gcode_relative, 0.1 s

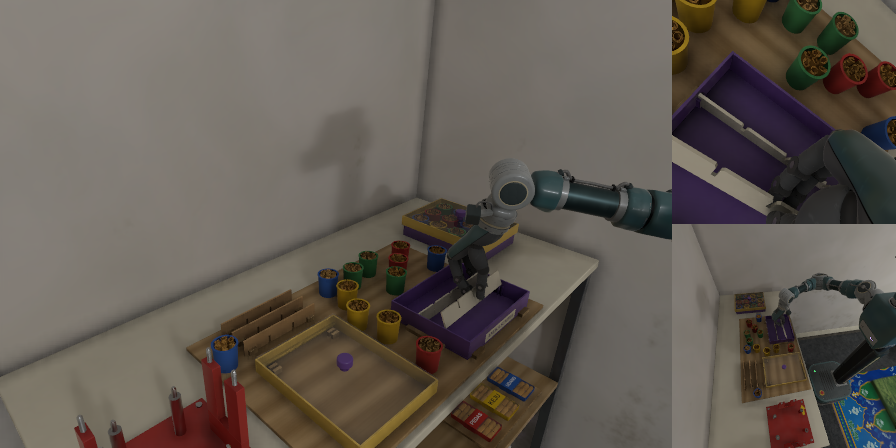R 488 -276 908, -39 3 -92, 92 1 -39, 0, tips 14 40 124, 24 53 125, 6 54 125, -10 42 57, -22 41 52. Base. Camera 138 457 1412, 64 -64 -43, -70 -71 2

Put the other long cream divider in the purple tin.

G91 G1 X0.4 Y-0.1 Z-1.3 A0.1 B0.1 C0.0 S0.0
